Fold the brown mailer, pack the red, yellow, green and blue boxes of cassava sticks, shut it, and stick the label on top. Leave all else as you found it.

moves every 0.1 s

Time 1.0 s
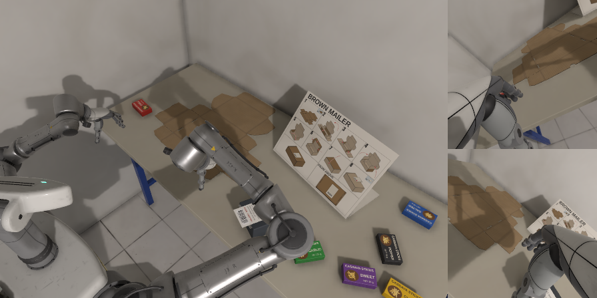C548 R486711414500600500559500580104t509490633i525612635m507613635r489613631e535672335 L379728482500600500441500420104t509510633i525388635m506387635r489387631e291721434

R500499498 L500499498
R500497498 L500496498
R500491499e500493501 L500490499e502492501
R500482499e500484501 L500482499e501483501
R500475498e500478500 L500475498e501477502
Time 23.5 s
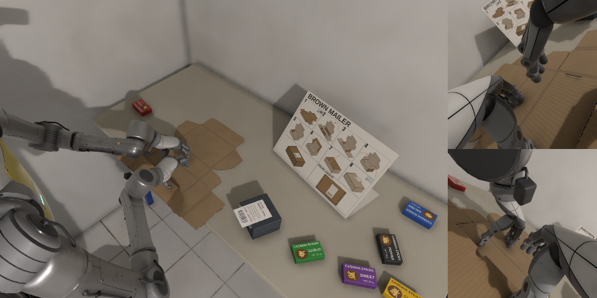C548 R448745441517594529546466582087t510498633i525601635m506601635r489602631e446715320 L444757468501600501407501463082t511496635i525399635m506399636r489398631e333705454

Rt502514502 Li500501500m501494500
Lt500496500i499505501m500500499
Rt502515501 Lt500488500i499508501m500503500
Lt500483500i499510501m500505500
Rt502516501 Lt500485500i500507500
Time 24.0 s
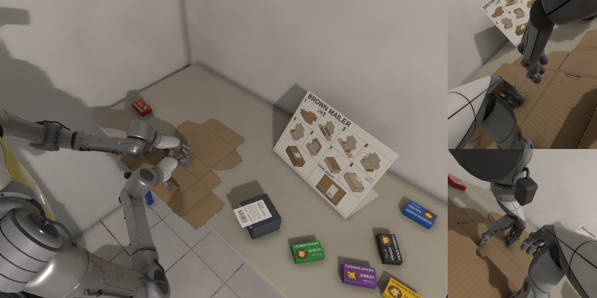C548 R448745441517594529546467582086t510498633i525601635m506601635r489602631e446715321 L445757468501600501407501464080t511497634i525402636m506398635r489398631e334705454

Lt500489500i500505500m500504500
Rt503517502 Lt500492500i500502500m500503500
R507511502 Lt500496500i500499500
R503504499 Lt500497500m500501500
R499496495t503518501 Lt500498500i500498500m500501501
R494489491 Lt500498500
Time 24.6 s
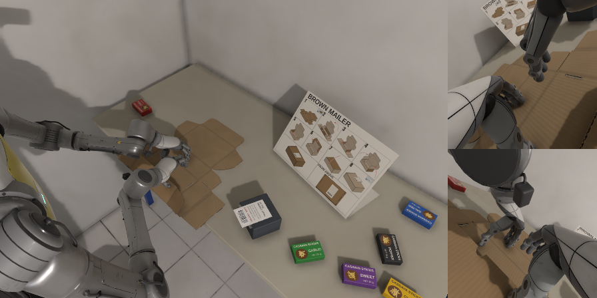C548 R447743439518594530546465581078t511507635i525601635m506601635r489602631e446716319 L445757468501600500407501464080t511499634i524404636m506400635r489398631e333705454

R488486486e496502485 Lt500498501
R483488481506500497500t501505500e493504480 Li500496500
R480491478508500496500t500499500e488505474 Lt500498501
R479496476509500495500t499496500 Lt500498500
R479498475509500495500t499493500 Li500495500
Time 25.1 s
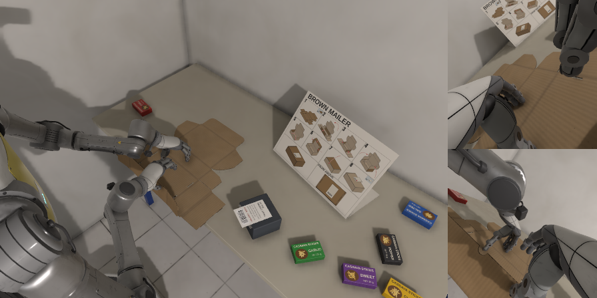C548 R438738431522589539544455578072t512513635i525601635m506601635r489602631e441718308 L445757468501600500407501464080t510499634i524405636m506401635r489398631e333705454

R481496465t499492500
R485492455502500499500t499491499e493499457 Lm501498500
R494495448t499493499e500494450 Lt500499500
R502503446t499495499e504489446
R506507446496500502500e506485447
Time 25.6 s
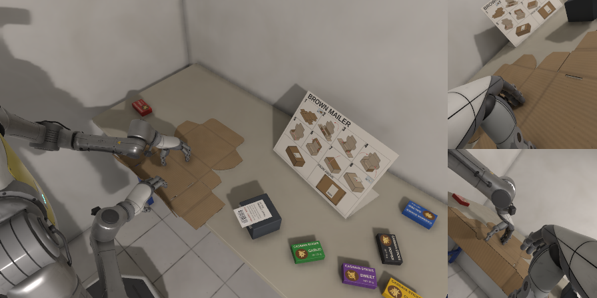C548 R433736408525586544543450575083t511502634i525601635m506601635r489602631e437716285 L445757468501600500407501464080t511499634i524405636m507400635r489398631e333705454

R507510448492500505500e508483453
R506519457489500506500e508485465
R505530468489501506500e507489478
R503534484489501506500
R502532495491500505500
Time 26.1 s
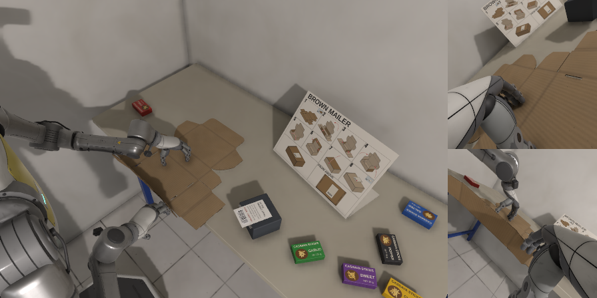C548 R435749388515595527547469582084t511501634i525601635m506601635r489602631e441710269 L445757468501600500407501464081t511499634i524404636m507400635r489398631e333705454

R501520501
R500508501498500501500
R500501500
hold
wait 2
R501500501
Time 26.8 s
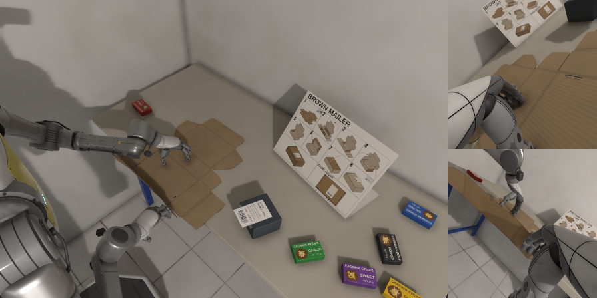C548 R435752388514596524548472583084t511501634i525601635m506601635r489602631e441711271 L445757468502600500407501464081t511499633i524405636m507400635r489398631e333705454

R501501502
R501501503
R501501502
hold
hold
R509497503
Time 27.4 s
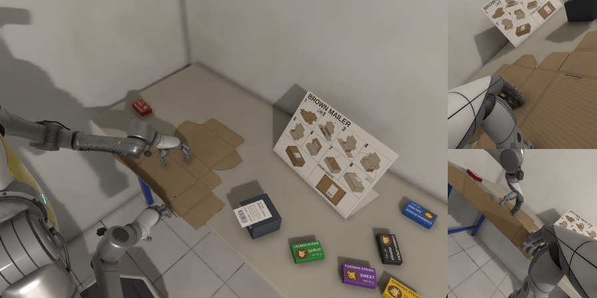C548 R435753389514596524548472583084t511501634i525601635m506601635r489602631e441711271 L445757468502600500407501464081t511499633i524405636m507400635r489398631e333705454

R518495507
R525494512498499503500e525494512
R526495516497499506500e532492517
R523495522496498508500
R517496526496498509500
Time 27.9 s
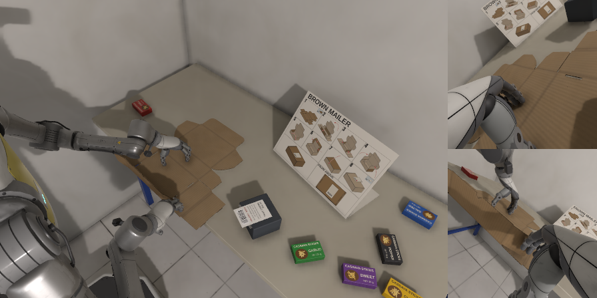C548 R446750395506598521548479585084t511501634i525601635m506601635r489602631e453708278 L445757468502600500407502464081t511499633i524405636m507399635r489398631e333705454

R510496529496499510500
R504497531495499510500
R497499531494500509500
R490500530493500506500e508503542
R483500526494500504500i501502500e501504539
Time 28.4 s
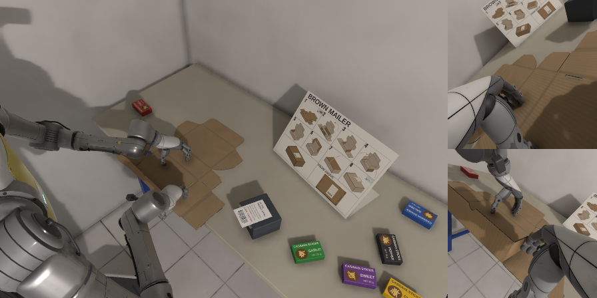C548 R446750410490599512549495587083t511501634i524600635m506601635r489602631e461708297 L445757468502600500407502464081t510499633i524405636m507399635r489398631e333705454

R478500521495500502500e495506532
R475502513497500501500i501502500
R473503508
R476504502
R482504499
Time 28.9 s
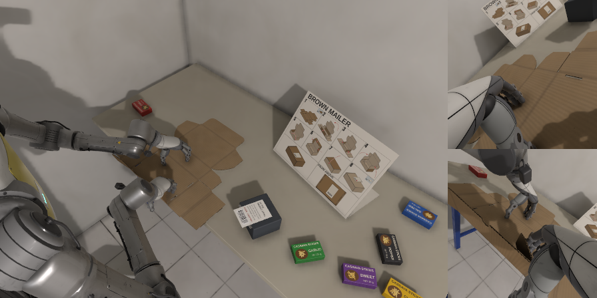C548 R435750416488599507549500587085t510501634i525602635m506601635r489602631e455712308 L445757468502600500407502464081t510499633i524405636m507399635r489398631e333705454

R499501499
R514497501
R523496500i500499500
R524497496
R522498491501500500500e515491486
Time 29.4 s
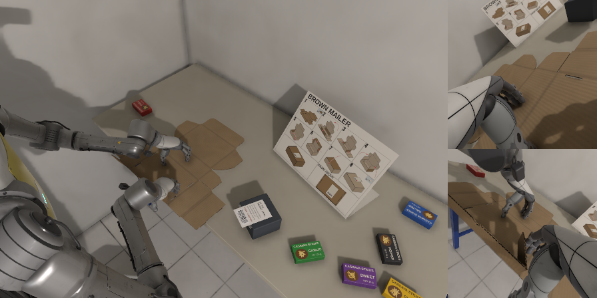C548 R440750416488599507549500587084t510501634i525602635m506601635r489602631e459710306 L445757468502600500407502464081t510499633i524405636m507399635r489398631e333705454

R520498487503500499500
R516499483505500498500
R515497480506499496500
R521488480508495494500
R529478483510491493500 L496510500
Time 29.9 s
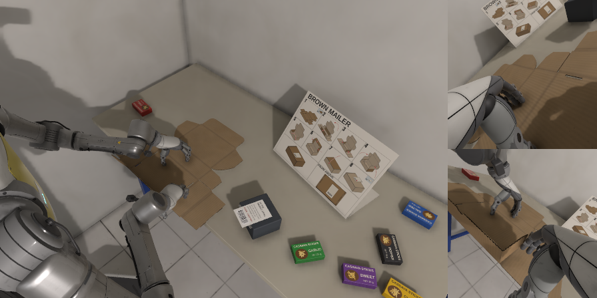C548 R449747407493599516546489588084t510501634i525601635m506601635r489602631e463706292 L445757468502600500407502464081t511499633i524405636m507399635r489398631e333705454

R534474489511489493500 L496500499500498502500
R536475497512488492500e529471476 L493489497500496502500
R534481511512488492500e525477491 L485483488500494501500t500501500i501496499
R529488524512488492500 L475484479500494500500
R525493533512488492500 L468490472500494500500
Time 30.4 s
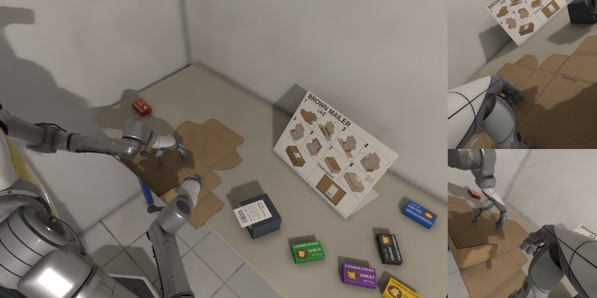C548 R466737409501594533526468591084t510501634i525601635m506601635r489602631e475695283 L441753465500600500409500459083t511498634i525400635m507399635r489398631e328707451

R524496536512488492500 L468495472500494501500e475507482
R524498538512488492500 L474504476500495501500
R525499539512488492500 L481512482500496501500
R525502539512488492500 L489517489500497500500
R525506537512488492500 L494516495500497500500
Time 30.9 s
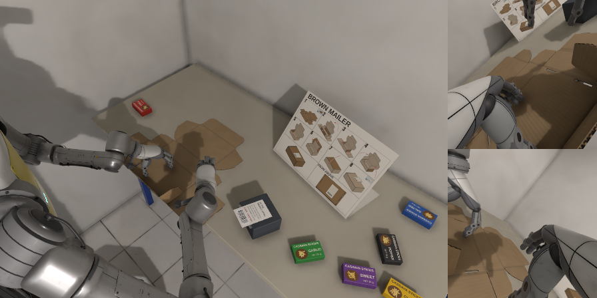C548 R481735431505584554497446584084t510501634i525601635m506601635r489602631e479695297 L428755453500600500413501450084t511499634i525399635m507399635r489398631e318710441

R523515531512489493500 L496510497504498497500
R520523525511490493500 L496502496508499492500
R514527516509491494500 L495500496509500490500
R510524511507493495500 L495501496510500490500
R506515505505496497500 L496501496510500490500
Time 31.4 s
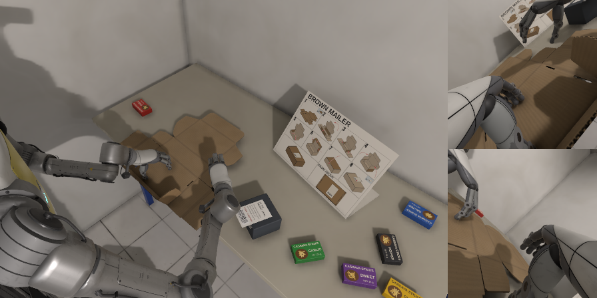C548 R490746443503573569476434571084t510501634i525601635m506601635r489602631e473700313 L427756452512599512415517450084t511499634i525399635m507399635r489398631e312713432

L496501496509500491500
L497501497506500494500
L498502499503500497500
hold
hold
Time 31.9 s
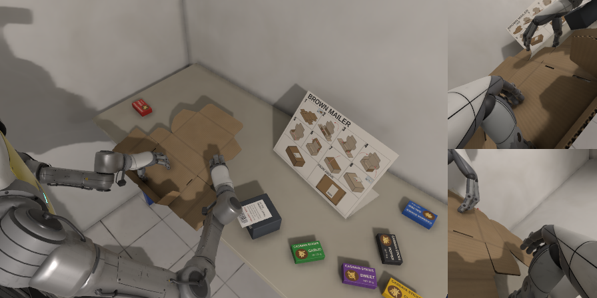C548 R491747443503571570475433569084t510501634i525601635m506601635r489602631e472701314 L427756451520596521417528452084t511499634i525399635m507399635r489398631e308714426

Lm499500501
Lt500501500
R498499500
hold
R498499499 L499502500
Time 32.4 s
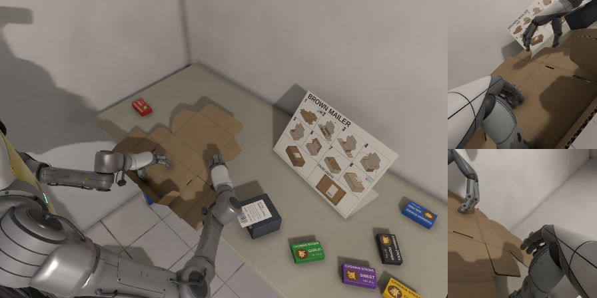C548 R491747444503571570475433569084t510501634i525601635m506601635r489602631e472701314 L427756451520596521417528452084t511499634i525399635m506399636r489398631e308714426

R499499499
Lm500499500
hold
R497499502 Lt500501501
R494500505
R491500508
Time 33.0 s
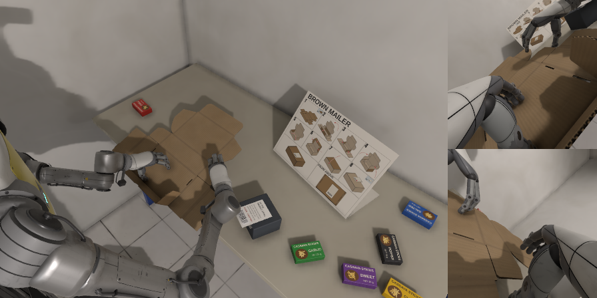C548 R489747445502571570475432569084t510501634i525601635m506601635r489602631e472702315 L427756451520596521417528452083t511498634i525399635m506399635r489398631e308714426

R489500510 Lt500502500
R487493507500498499500
R486480500500493498500
R486471496499489497500 Lt500503499
R484472498496489496500
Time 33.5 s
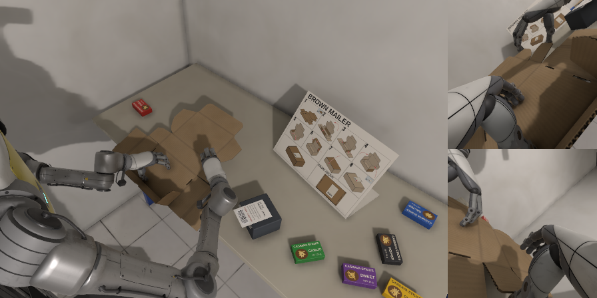C548 R483741447499572570467434567085t510500633i525601635m506601635r489602631e476698315 L427756451520596521417528452084t510499635i525399635m506399635r489398631e308714426

R484480504493490497500 L500502501498500501500
R487490509490492500500t500501501 L501502502494500505500t500502499e509496519
R491498512487493503500t500502501 L502503503491500508500
R492501515486493504500 L502503504490500510500m501499500
R492503515486492503500 L502506503490500510500
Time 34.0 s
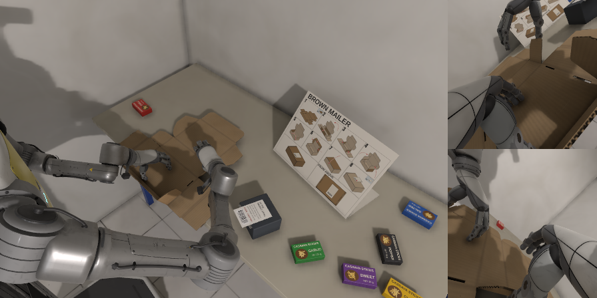C548 R476737452488584553457448573085t510501634i525601635m506601635r489602631e490681325 L427757452509599509415512449086t510501633i525399635m506399635r489398631e312713434

R491505516487492503500 L502510503490501510500
R492505514489493502500 L500512502492501508500t500499501m500498501
R501498496502502499500t500502500 L498499499502500498500t500498500
Lt500497501
Lm501498501
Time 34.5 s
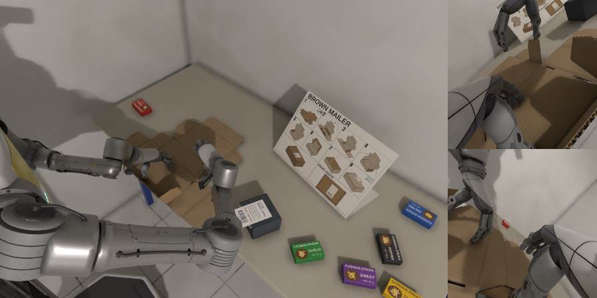C548 R475738453486587548455451575084t510501634i525601635m506602635r489602631e493675331 L428756452505600505414507449086t510500634i525399635m506398636r489398631e315712437

Lt500497501m500501500
Rt500501499
L500501501
R497501505497498501500 L500506501498500502500
R494503510493495502500 L499512502495501504500t501497500
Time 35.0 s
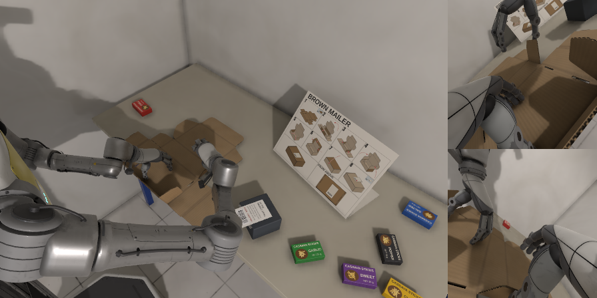C548 R474739454484588545454453575084t511502633i525601635m506602635r489602631e493674333 L428757452503600503414504449086t510501634i525399635m506399635r489398631e316712438

R492505514490493503500 L498513502496501504500
R491508517489492503500 L497512501498500502500t501496500
R487505518491493501500t500500501 Lt501495501
R482501519495495499500
R480502518 Lt501494501
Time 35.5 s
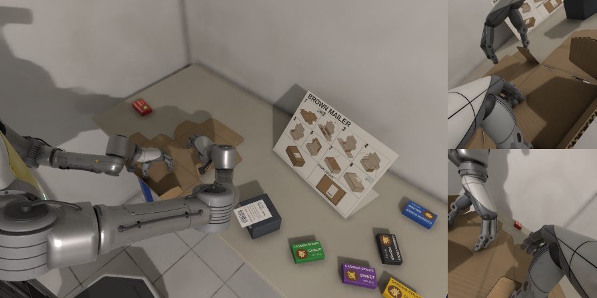C548 R468741462477592531446462575085t510500634i525601635m506602635r489602631e490666352 L428757453501600501414501449087t510501633i525399635m506399634r489398631e318711440

R480506518 L497512500t501493501
R483511516
R485515514 Lt501492500m501500502
R489516510
R493513507t500502500 Lt501491501
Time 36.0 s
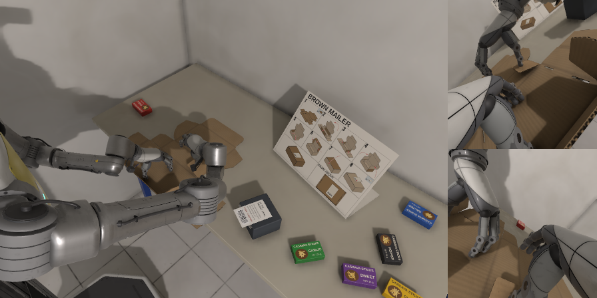C548 R460748469478593531446462575085t510500634i525601635m506602635r489602631e481671361 L428757452501600501414501449086t510501633i525399635m507398634r489398631e318711439

R500501500t500502500 Lm500500503
R506489494
R511482490t500501500 Lt501491501
R514484487
R516488485 Lt502490501
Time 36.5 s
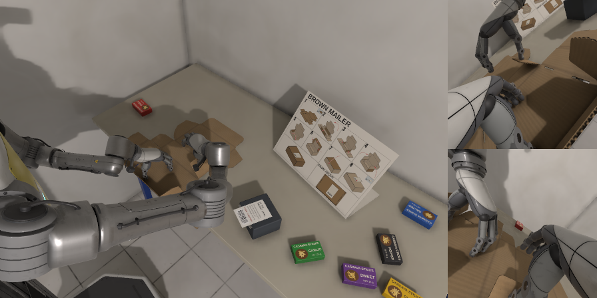C548 R464742465478593531446462575083t511502634i525601635m506602635r489602631e486668357 L428757453502600501414502449086t510501633i525399635m506399635r489398631e318711439

R517492484t500499500 Lt502489501
R518497484501502501500
R519500485501504502500 Lt502488501
R512502490
R505501496
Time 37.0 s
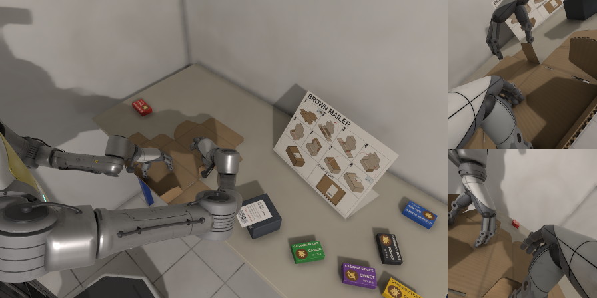C548 R472741458478592533450460577084t511501634i525601635m506602635r489602631e491667348 L428757452502600501414502449086t510501633i525399635m506399635r489398631e317711439

Lt502487502
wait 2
Lt502487501
R500500501 Lt502486501
R501500502
Lm501500502
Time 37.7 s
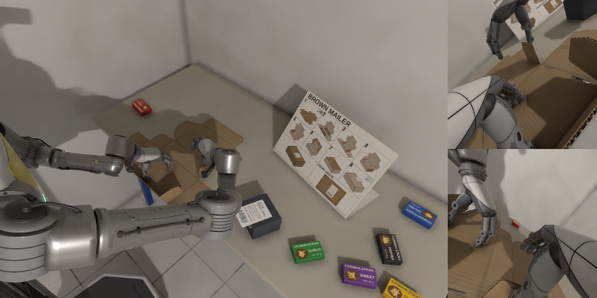C548 R472741458478592533450461577084t511501634i525601635m506602635r489602631e491667348 L428757452501600501414502449086t510500634i525399635m506399635r489398631e318711439

Lt502486501
Lt502485501
hold
R503495496
R510484488 Lt502485500
R517478477501502500500
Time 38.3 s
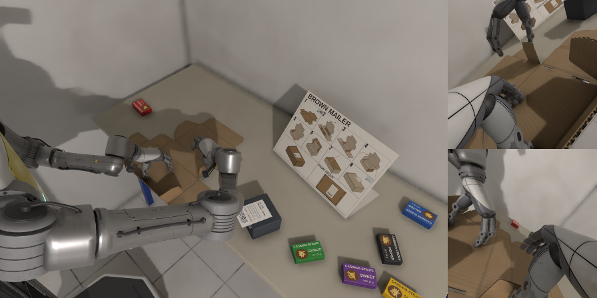C548 R473740457478592533450461577084t511501634i525601635m506602635r489602631e494665346 L428757452502600501414502449086t510500634i525399635m507399635r489398631e318711439

R521484465502506500500 Lt503484500m500500501
R523493456503510501500
R523498452504513501500
R517504451504515501500 Lt502486501
R506509451504517501500
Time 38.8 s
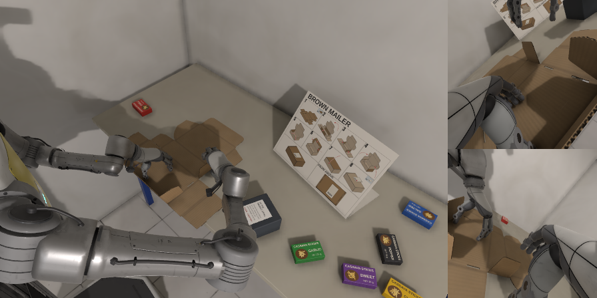C548 R485734434485590541465456583084t511501634i525601635m506602635r489602631e501666316 L428757453501600501414502449084t511499633i525399635m507398635r489398631e317711440

R492514452504517501500 Lm500501502
R479519456504517500500
R471522460504517500500
R467523462505517500500
R467523462505517500500 Lt502486502
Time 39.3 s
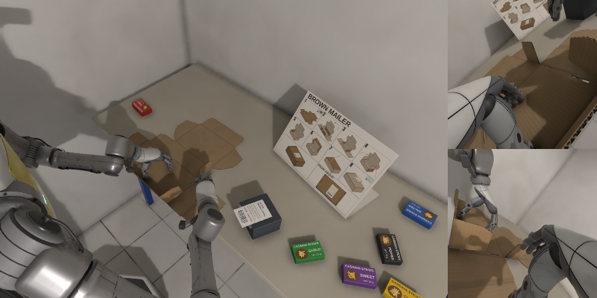C548 R476742412498586550491450586084t511501634i525601635m506602635r489602631e480690283 L428757453501600501414502449084t511499633i525399635m507398635r489398631e318711440

R467523462505517500500 Lm500501502
R467523462504517500500
R467524462504518500500 Lm500501502
R468525464504518500500
R469529465504518500500
